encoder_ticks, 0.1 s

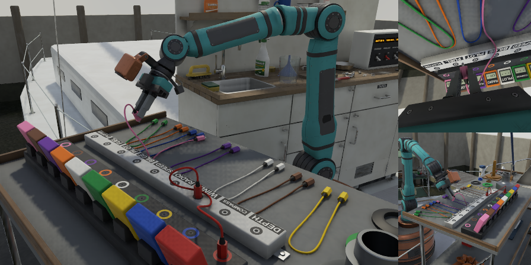R joints 44 1 102 25 42 -39, 627 -464 121, 61 -20 -76, 32 95 1, 16. Camera 1389 131 436, -83 -42 -37, -46 89 0
2552,2056,3212,2333,2529,1607,16

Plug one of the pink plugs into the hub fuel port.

2569,2080,3232,2555,2400,1399,0
